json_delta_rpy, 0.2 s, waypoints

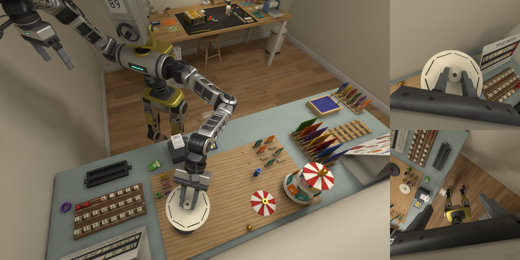R 398 -67 565, 0 0 -100, 0 -100 0, 110. L 578 528 307, 69 12 -71, 17 -99 -1, 29. Base. Camera 682 620 921, -51 -27 -82, -44 90 -2

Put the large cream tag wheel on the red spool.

{"right": {"position": {"x": -0.6, "y": 0.2, "z": 0.0}}, "left": {"position": {"x": 13.7, "y": -20.9, "z": -10.0}, "rotation": {"roll": 0.0, "pitch": -0.1, "yaw": -0.1}, "grip": 0.17}}
